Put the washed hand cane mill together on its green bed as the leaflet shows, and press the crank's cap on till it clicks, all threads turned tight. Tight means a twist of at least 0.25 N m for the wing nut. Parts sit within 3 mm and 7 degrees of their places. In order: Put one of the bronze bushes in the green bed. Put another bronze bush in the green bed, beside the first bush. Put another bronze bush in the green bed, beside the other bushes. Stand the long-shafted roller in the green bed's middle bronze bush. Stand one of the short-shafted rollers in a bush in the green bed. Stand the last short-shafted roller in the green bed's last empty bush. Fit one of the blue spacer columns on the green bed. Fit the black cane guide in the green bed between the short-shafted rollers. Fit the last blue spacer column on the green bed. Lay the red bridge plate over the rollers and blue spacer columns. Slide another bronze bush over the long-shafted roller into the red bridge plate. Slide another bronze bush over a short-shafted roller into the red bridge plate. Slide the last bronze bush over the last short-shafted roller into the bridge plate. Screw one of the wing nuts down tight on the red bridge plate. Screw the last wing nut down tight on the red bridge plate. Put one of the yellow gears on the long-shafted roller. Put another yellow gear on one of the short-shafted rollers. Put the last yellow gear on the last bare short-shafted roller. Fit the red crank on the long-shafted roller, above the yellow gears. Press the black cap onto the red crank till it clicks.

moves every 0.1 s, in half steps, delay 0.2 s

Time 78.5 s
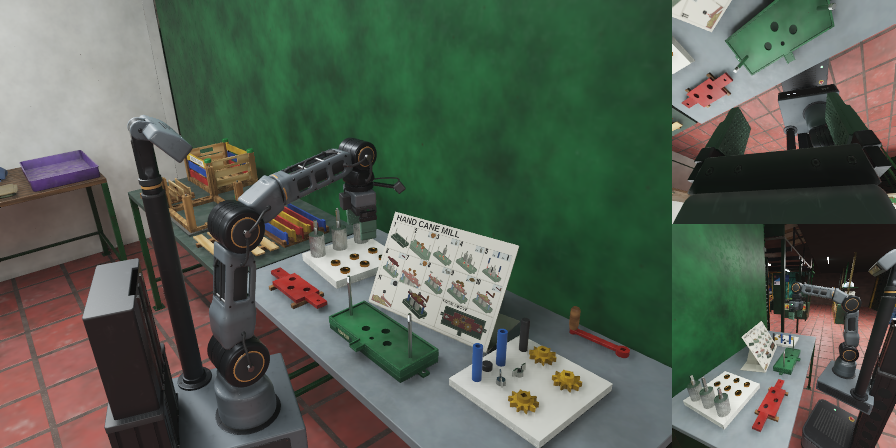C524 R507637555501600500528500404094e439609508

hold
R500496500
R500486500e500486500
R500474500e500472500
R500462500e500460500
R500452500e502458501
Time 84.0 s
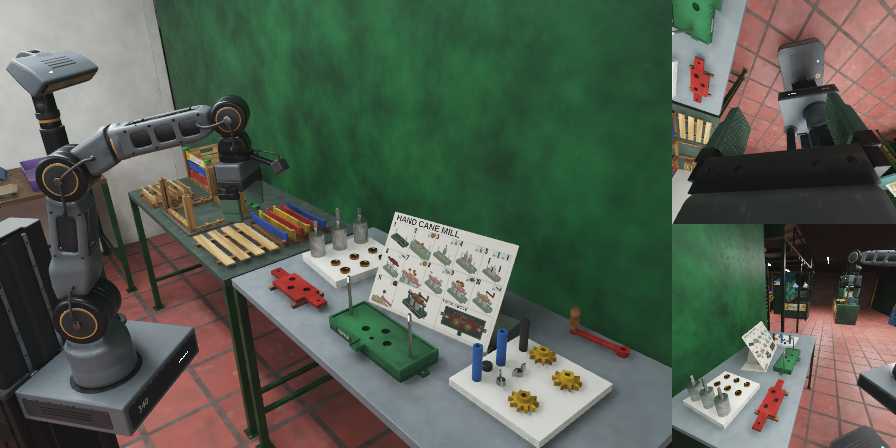C524 R446599507501600500475500403094e364571500

B500501577
B499501580
B499501583
B499501585
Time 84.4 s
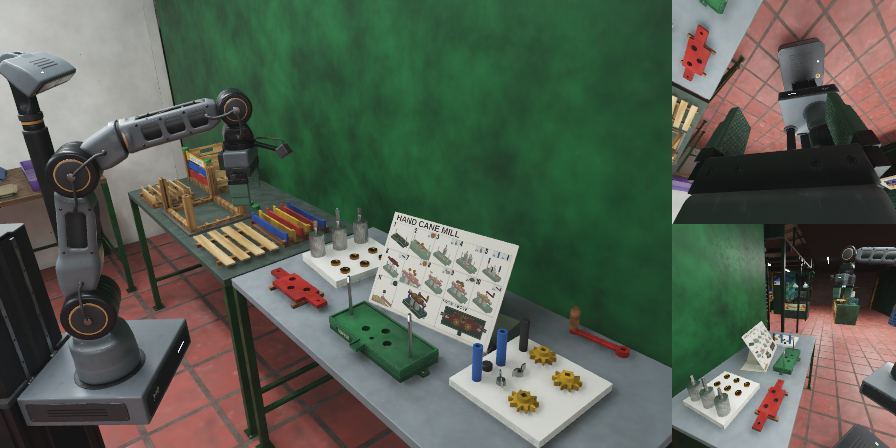C524 R443600531501600500497500400094e364571506

B500501587
B500501586
B499501585
B499501583
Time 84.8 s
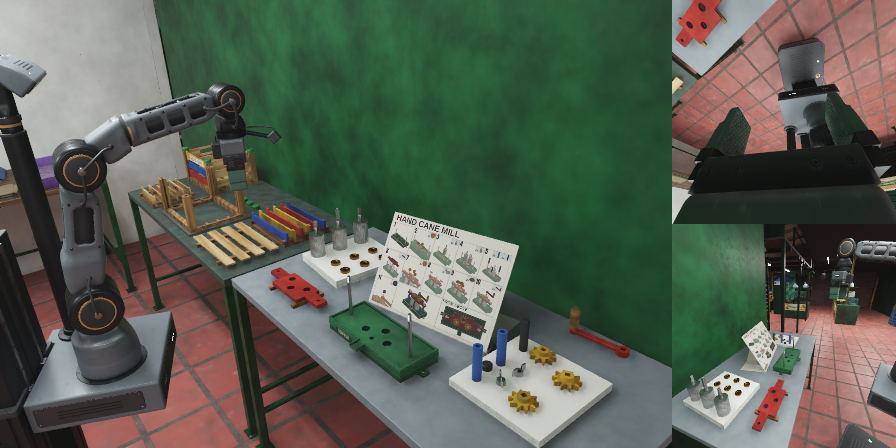C524 R435600553501600500518500402094e363571512

B499501582
B499501578
B499501573
B499501569
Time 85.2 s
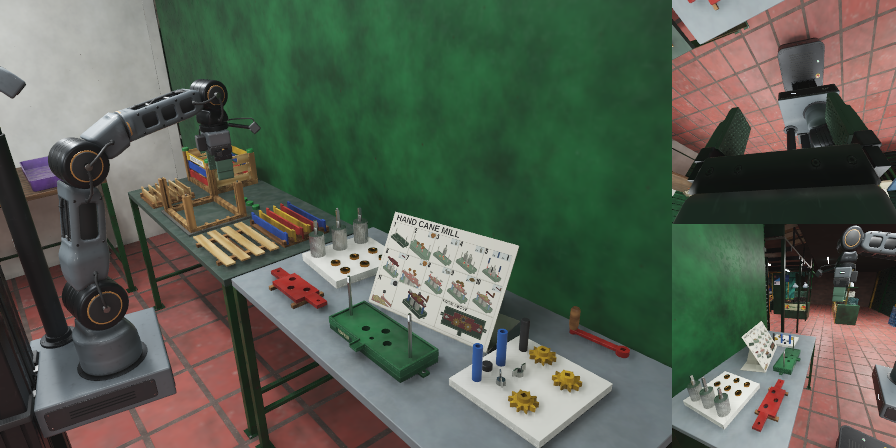C524 R418600577500600500544500410094e360571518

B499501563
B499501556
B499501549
R502500499 B499501542
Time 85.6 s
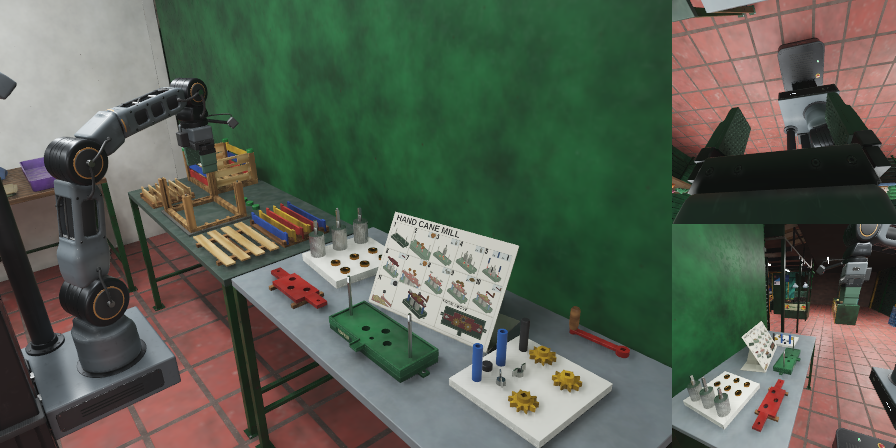C524 R402600591500600501561500421094e357571522

B499502535
B499502527
B499502518
R502498499 B499502510
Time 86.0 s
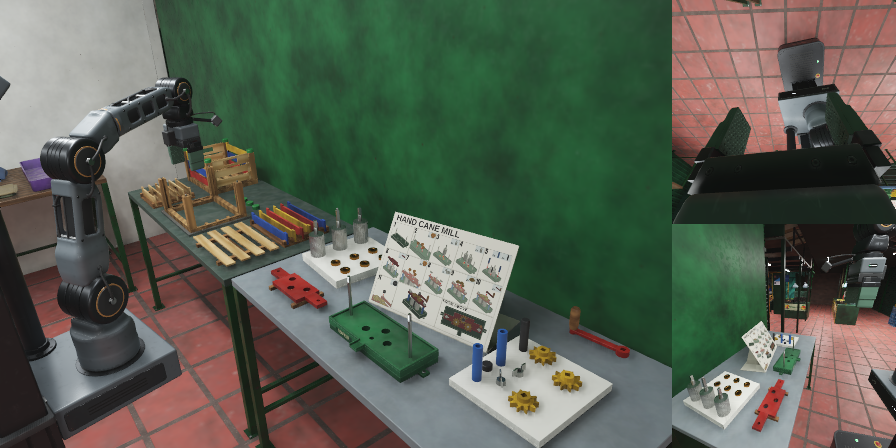C524 R392600597500600501569500428094e355571524

B502502503
R502500499 B508502497
B518501491
B527501484
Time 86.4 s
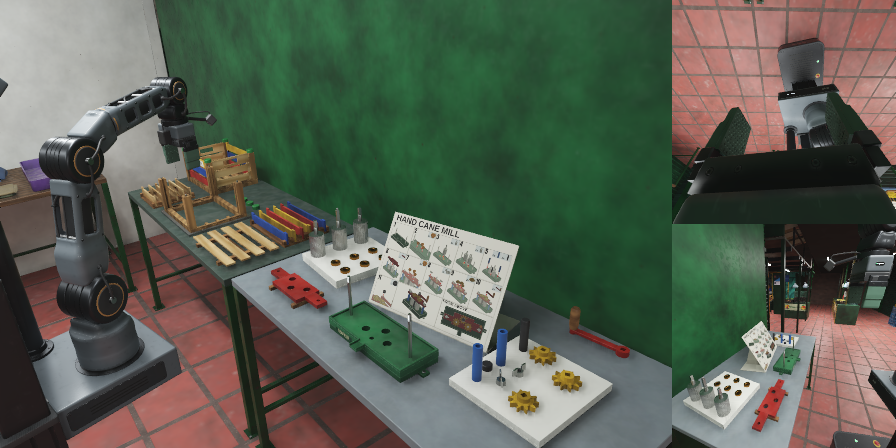C524 R389599599500600501572500431094e354571524

B536500477
B544500472
R503500501 B552499470
B559498469
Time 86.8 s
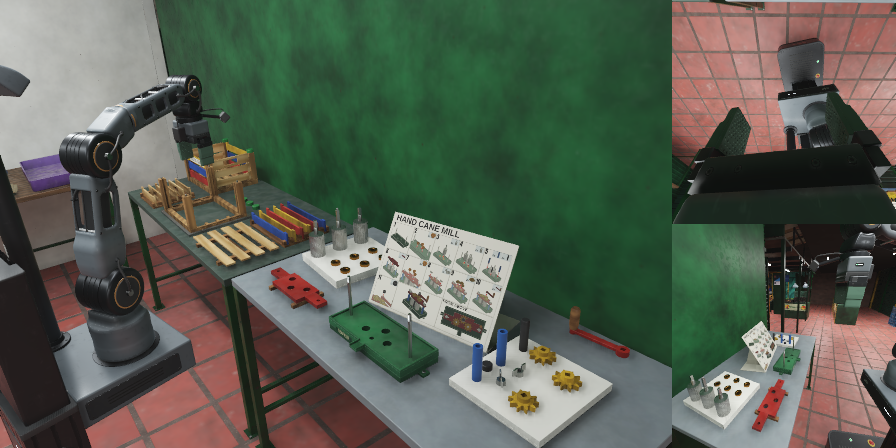C524 R399599608500600501571500430094e361571532

B564497467
B568497468
B570497469
B572496469
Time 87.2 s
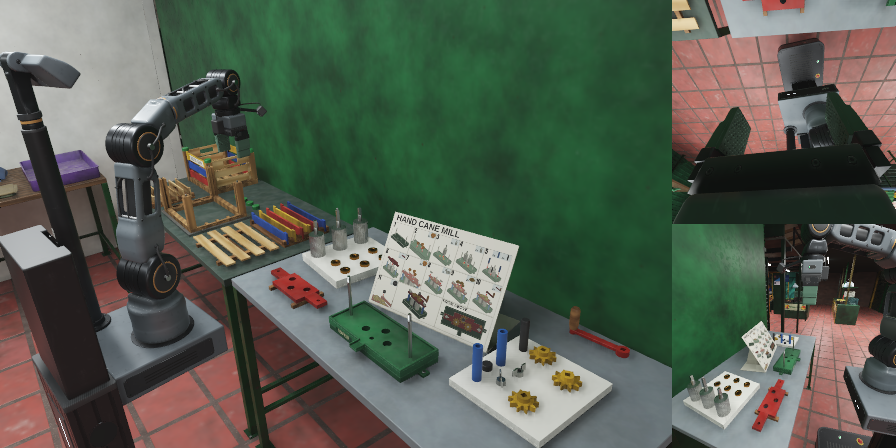C524 R424599621500600501566500425094e379571547

B572496470
B571496473
B569496477
B565497478
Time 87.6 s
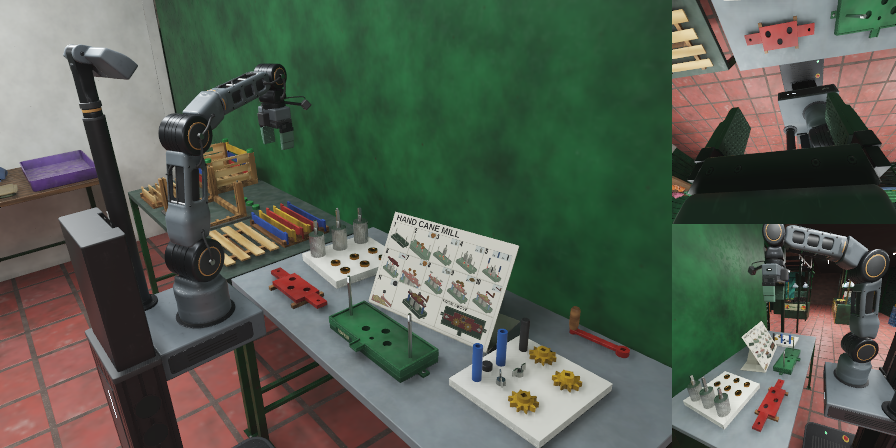C524 R454599635500600501560500420094e404571565

B559497482
B553497485
B546498487
B538498492
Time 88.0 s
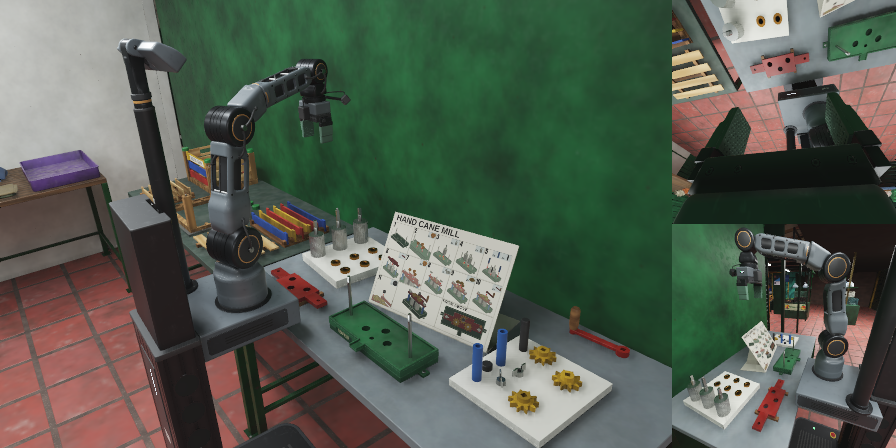C524 R482600646500600501554500416094e428571580

B529498494
B520498496
B511498500
hold
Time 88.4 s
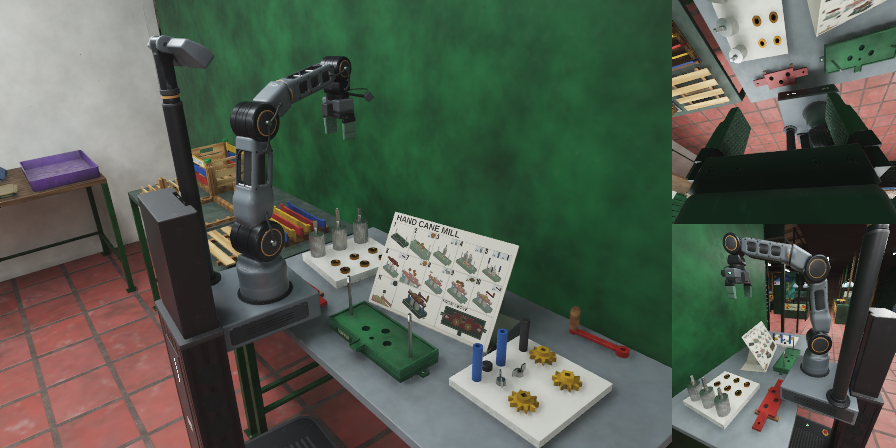C524 R498599651500600501551500414094e442571588

hold
hold
hold
hold
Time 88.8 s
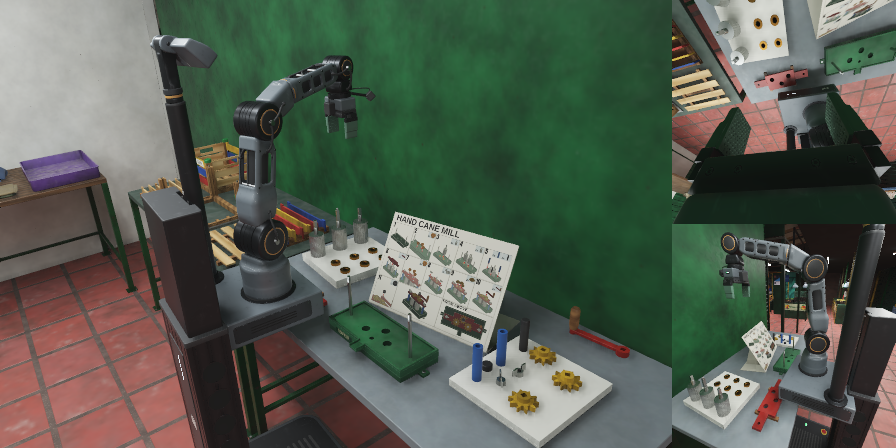C524 R498599652500600501552500414094e445571589

hold
hold
hold
hold
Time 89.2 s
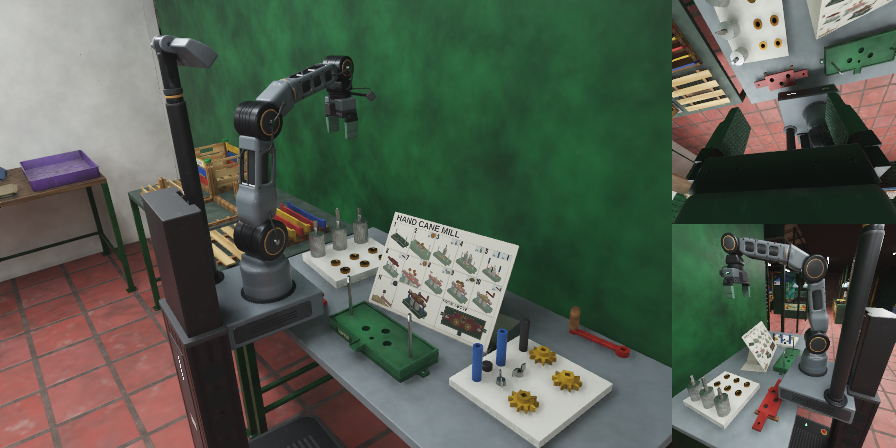C524 R498599652500600501551500414094e445571589

R500516506 B500500500
R501538511500500500493
R503564518500498500500
R503584524500498500488
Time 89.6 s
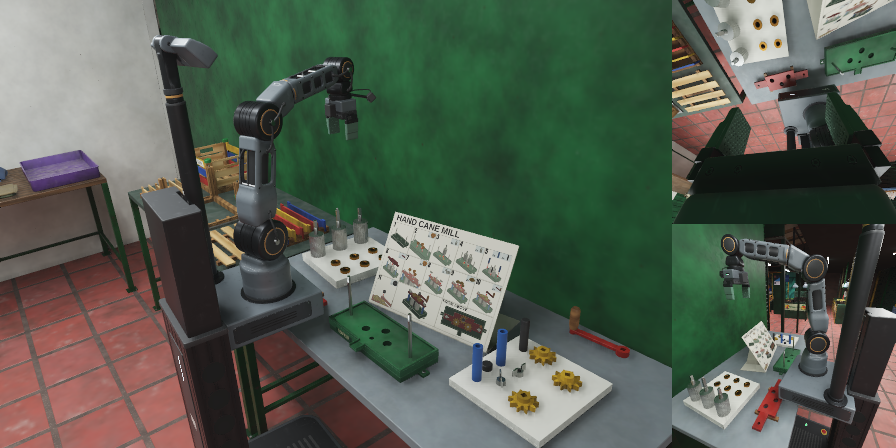C524 R499602653500600501551500414094e445571589

R503598530500498500500
R503604532500498500495
R503606532
R503606530500498500495
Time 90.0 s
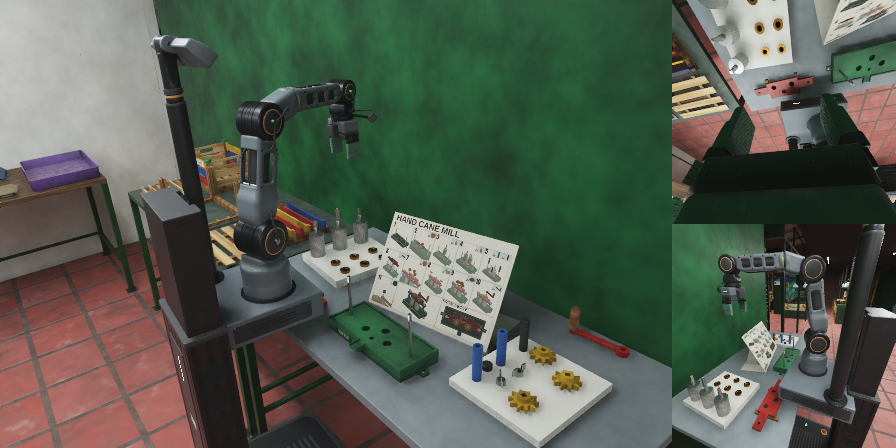C524 R499617657500600500552500415082e446572591

R503606530
R503606532500498500494
R503606532
R503604532501498499495
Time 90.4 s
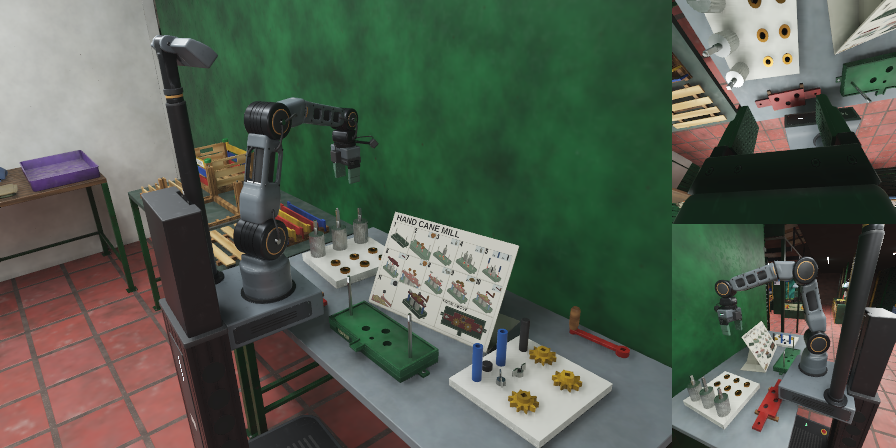C524 R500643665500600500553500415068e450573597

R503604530
R505604531500498500495
R505606531501498501500
R503606532501498501495
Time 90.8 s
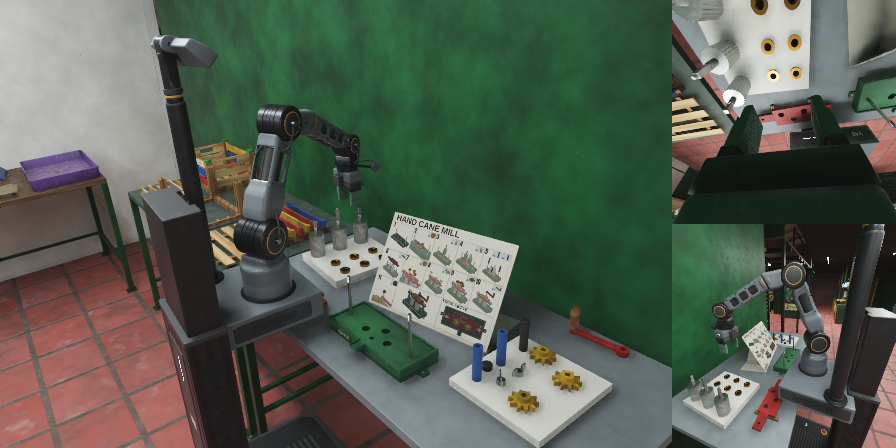C524 R501665672500600500554500416057e456577607

R503606532500498500500
R503604532500498500497
R503602527501498499500
R502598518
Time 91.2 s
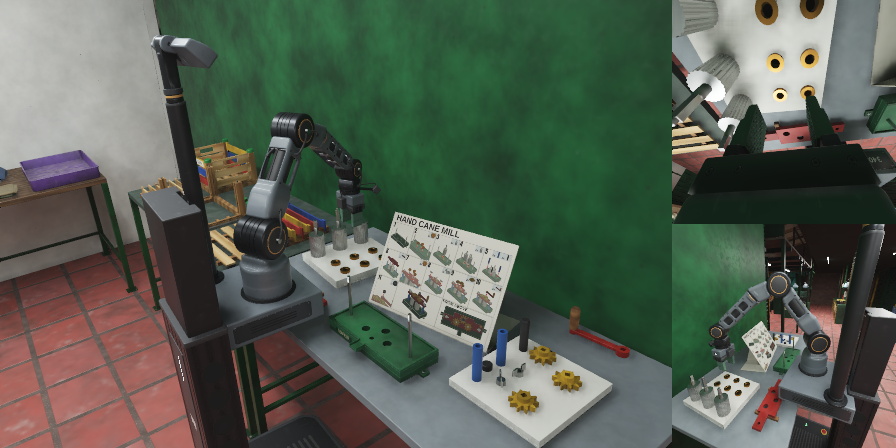C524 R501688679500600499556500417048e463586620

R502578510
R502558504
R501538501
R500524500
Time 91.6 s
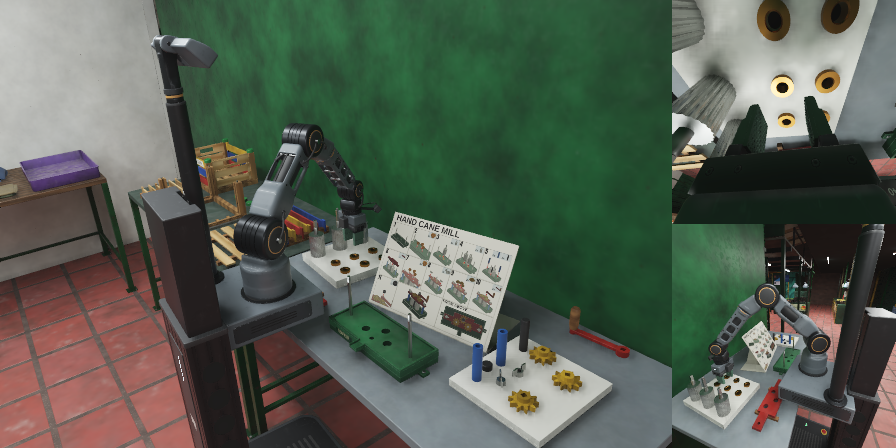C524 R502707682500600499556500417048e469596630

R500512500
hold
hold
hold
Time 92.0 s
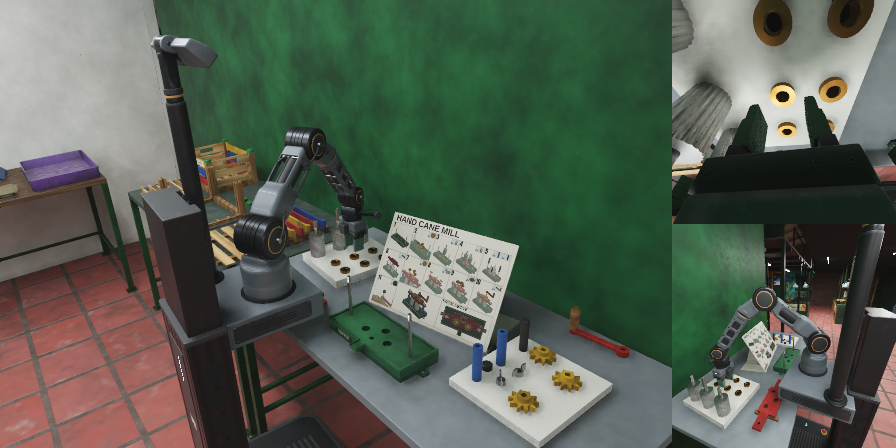C524 R502712682500600500556500417048e470600632

hold
R501510501
R500524503
R500536503
R499538501
R499532501
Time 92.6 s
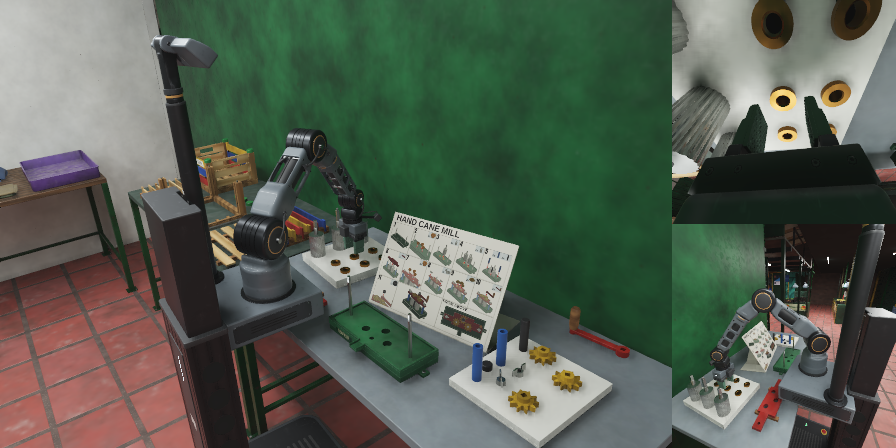C524 R502715682500600500556500417048e471601634

R500524500
R500512500
hold
hold
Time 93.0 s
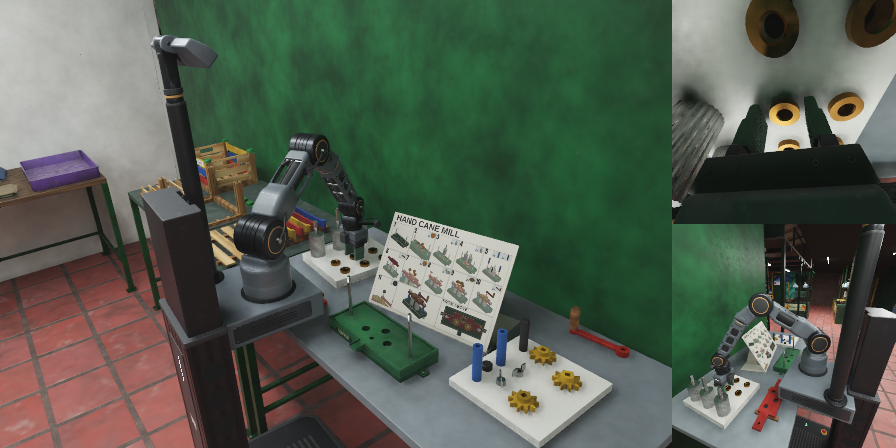C524 R502721682500600500556500417048e472605636

R500500500500500500479
hold
hold
hold
hold
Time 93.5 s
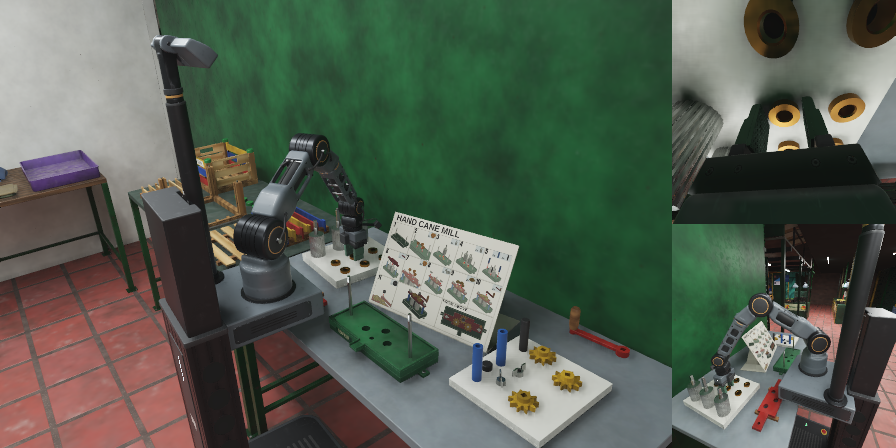C524 R502721682500600500556500417038e472606636

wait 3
R500492500
R500482500
R500470500
R501462496
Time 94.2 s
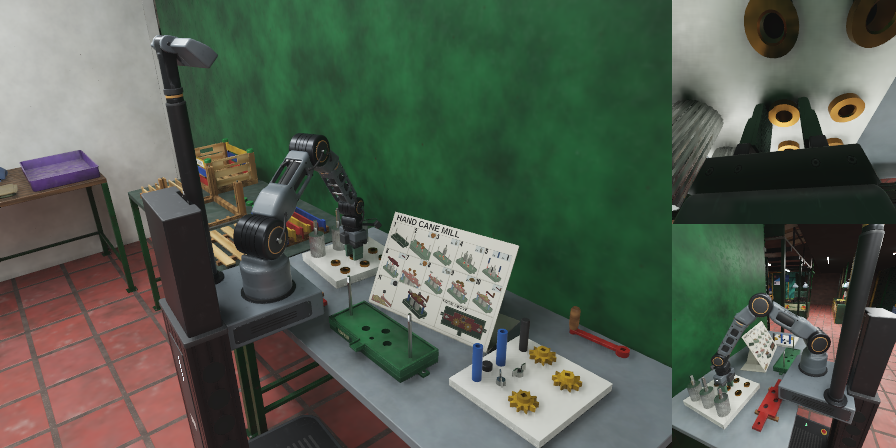C524 R502721682500600500556500417035e472605636

R503446479
R506434454
R510434429
R513442410
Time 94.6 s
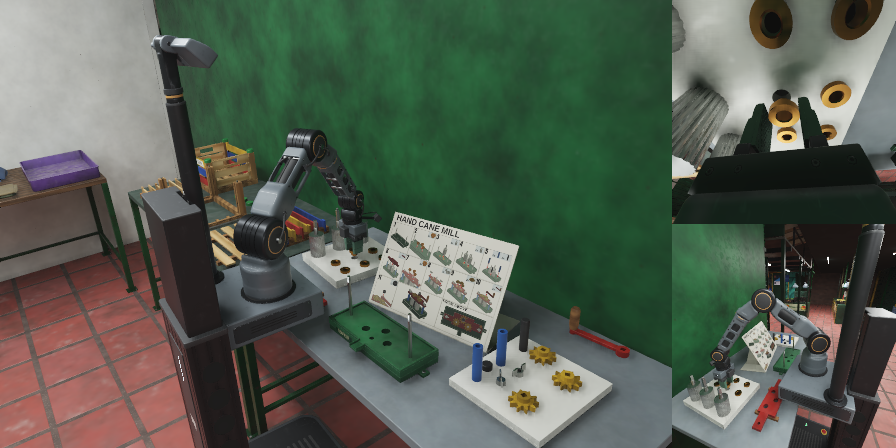C524 R502713681500600500556500417035e470600632

R515446401
R515446399
R514446397
R514450397
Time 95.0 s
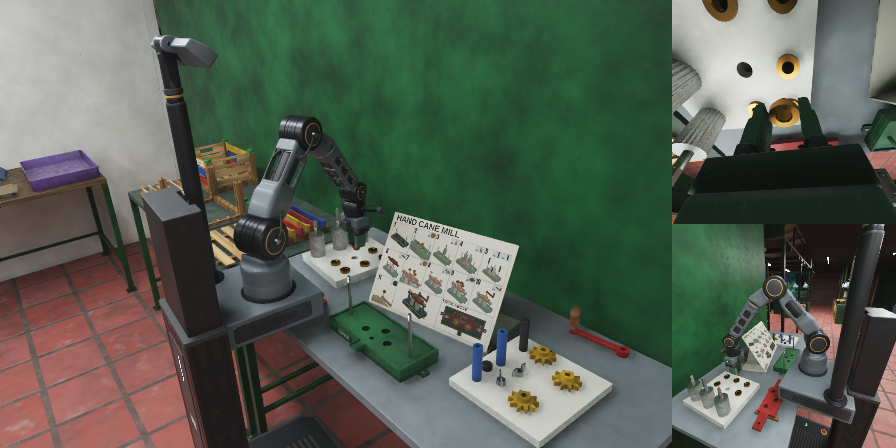C524 R505700664500600500556500417035e468587618

R516462394
R516480391499500501500
R518502390
R518518390
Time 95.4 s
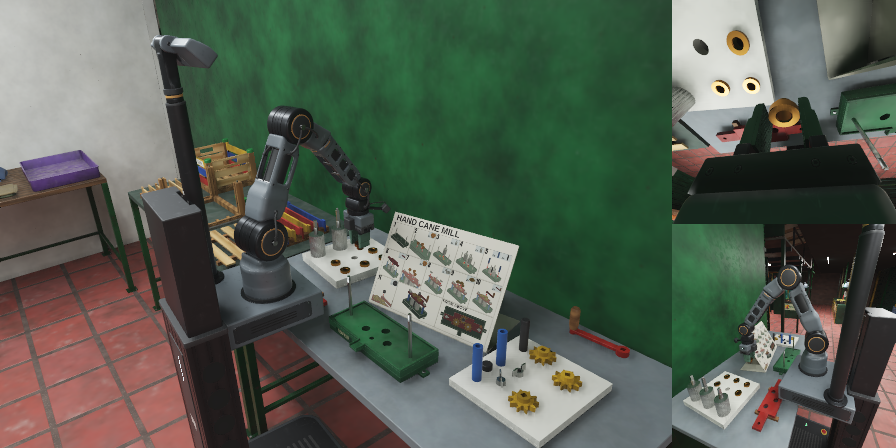C524 R508690642500600500556500417035e463578603

R518526390
R516526389
R516526389
R516526389
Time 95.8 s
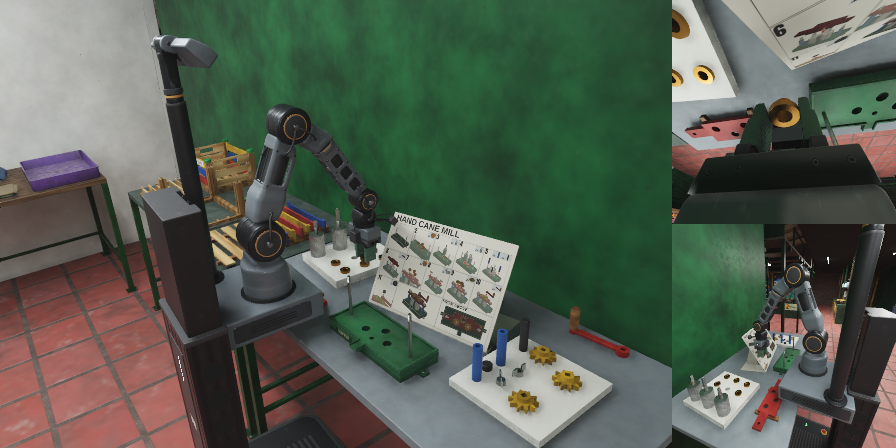C524 R511692619500600500556500417035e463576594

R518528390
R518528390
R518534393
R516542394
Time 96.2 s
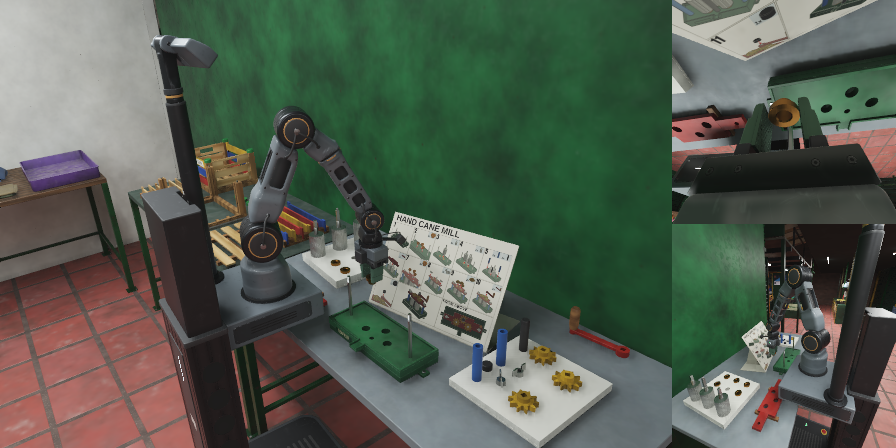C524 R515698595500600500556500417035e468577586

R517550403500500500500
R513552416
R511546443
R507536468
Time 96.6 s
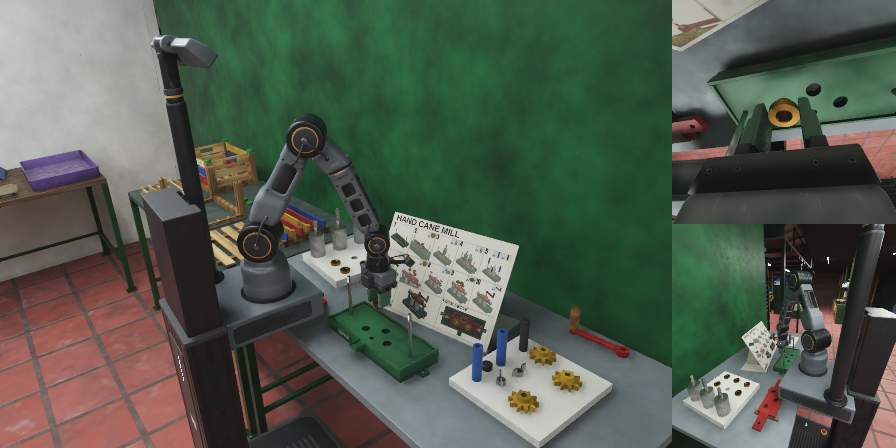C524 R518706573500600500556501417035e477581577

R503520487
hold
hold
R500500500
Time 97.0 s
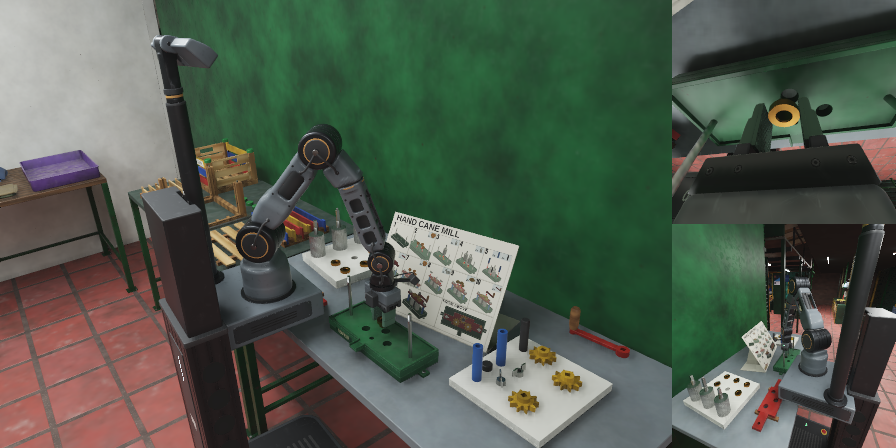C524 R519714565500600500556500417035e484586572

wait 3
R503506497499500499500
R507512493
R508516494
R505516497500500497500
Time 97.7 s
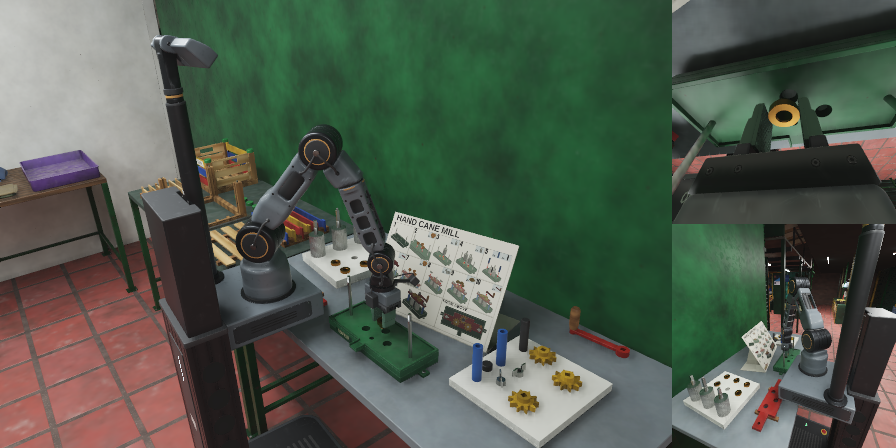C524 R520714564500600500556500417035e485587572

R501516499
R499516499
R501516499
R501514499
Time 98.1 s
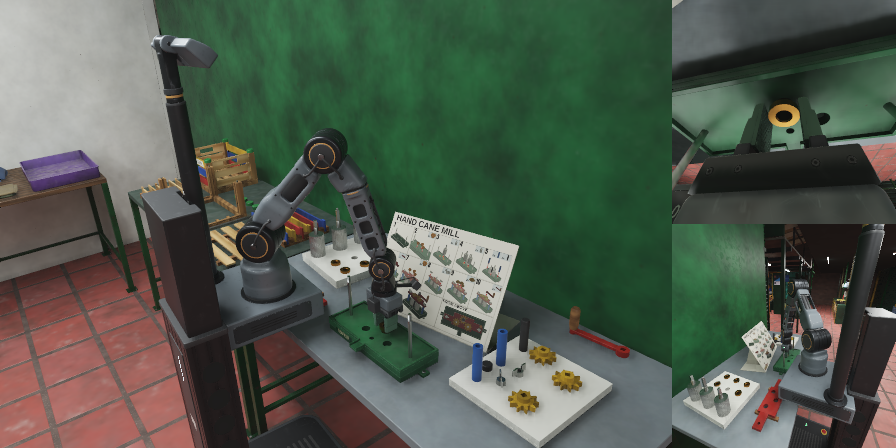C524 R521718563502600499556498417035e487589571

R500508500
hold
hold
R500504500500500500510
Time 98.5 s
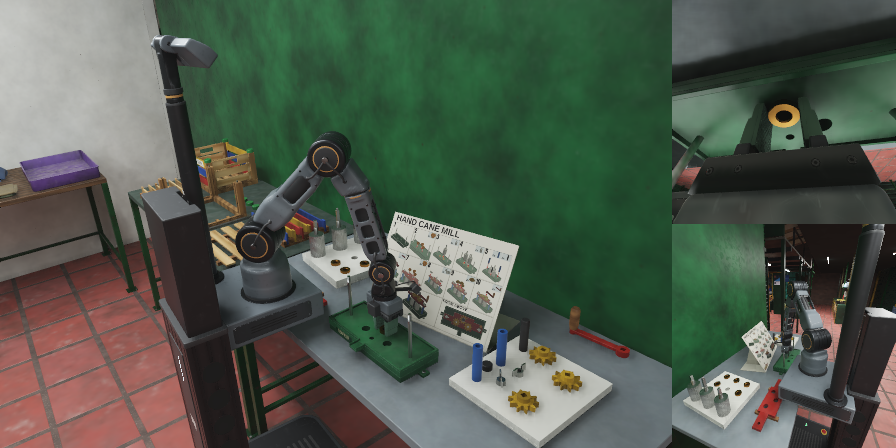C524 R521720563502600499556499417035e489591570

R500504500500500500509
hold
hold
hold
hold
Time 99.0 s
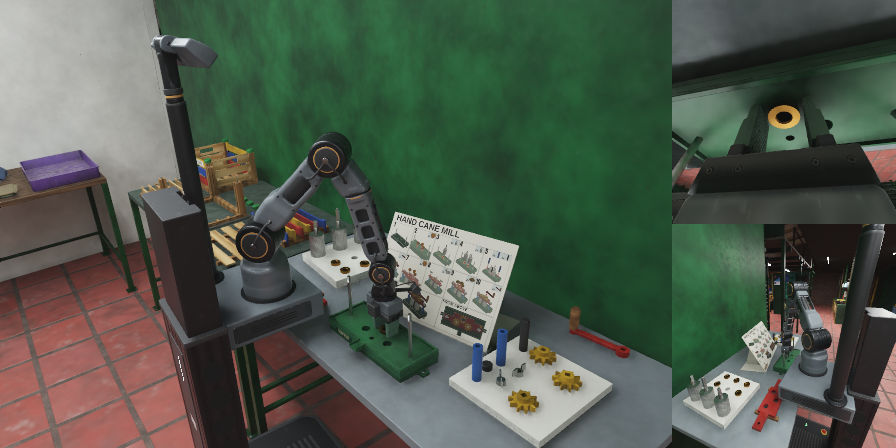C524 R521721563502600499556499417045e490591570

R500492500
R500480500
R499460510
R500440527499502501500
R503430551499504501500
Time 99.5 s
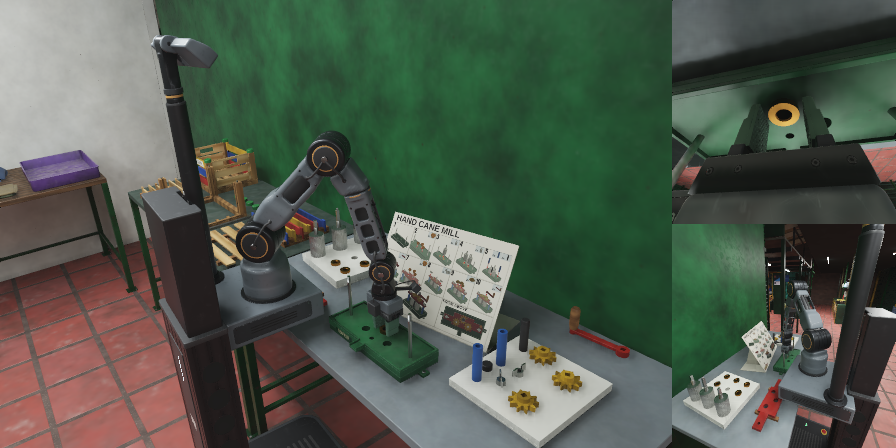C524 R521719563502600499556498417044e488590570

R504430573500506500500
R505436588501506501500
R506438593501506501500
R506438593501508501500
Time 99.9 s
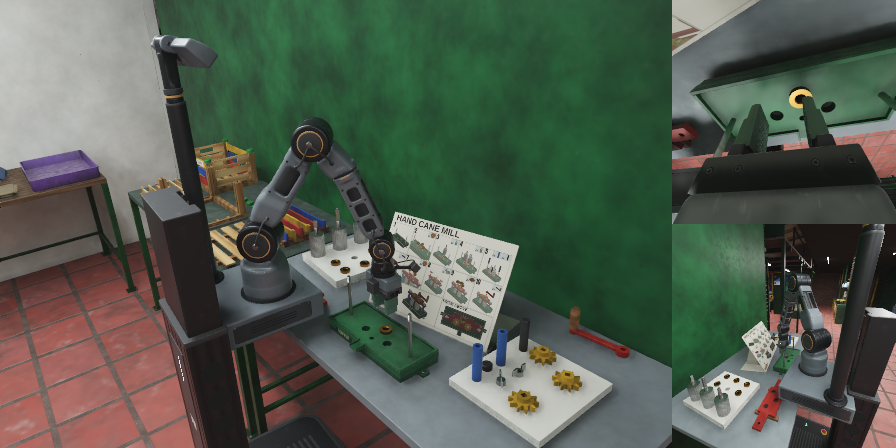C524 R521705573502600499554498416044e478582578

R506436593501508501500
R506436593501508501500
R508436593500506500500
R508436593500506500500
